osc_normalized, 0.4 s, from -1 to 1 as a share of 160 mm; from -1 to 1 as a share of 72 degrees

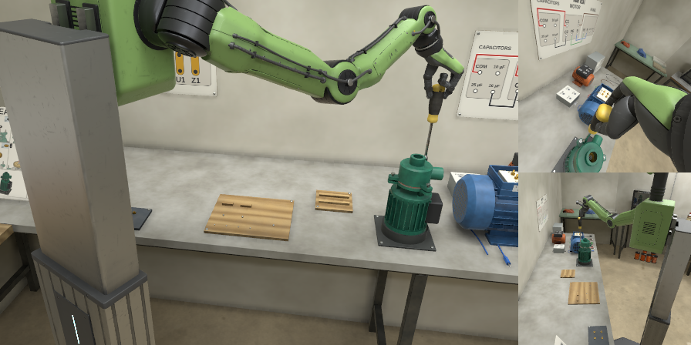R 693 -450 408, 12 10 -99, 60 -80 -1, 13, tips 15 28 124, 16 68 125, 6 45 63, -10 43 56. Base. Camera -530 -760 767, 72 52 -46, 60 -80 2

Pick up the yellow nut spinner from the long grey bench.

[0.002, 0.000, -0.015, 0.006, -0.004, -0.012, 1.00, 0.000, 0.000, 0.000, 0.000, 0.000, 0.000, 0.000, 0.000, 0.000, 0.000, 0.000, 0.000, 0.000, 0.000, 0.000]
